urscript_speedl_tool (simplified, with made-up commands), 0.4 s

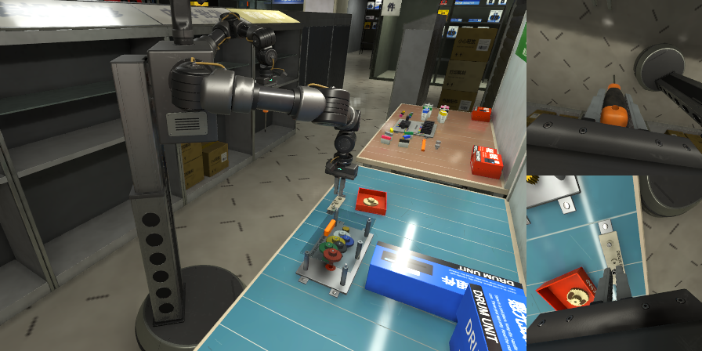R 301 602 1068, 0 100 0, -86 0 51, 8. L 19 370 1525, 0 100 0, -53 0 -84, 33. Base. Camera 661, 1 45 89, 100 -2 0

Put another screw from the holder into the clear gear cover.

right: speedl(in_tool([0.030, -0.017, -0.111, 0.00, 0.00, -0.09]), a=5)
right: rq_move(255)
left: speedl(in_tool([0.000, 0.000, 0.000, 0.00, 0.00, 0.00]), a=5)
left: rq_move(252)
set_base([0.000, 0.000, 0.000])
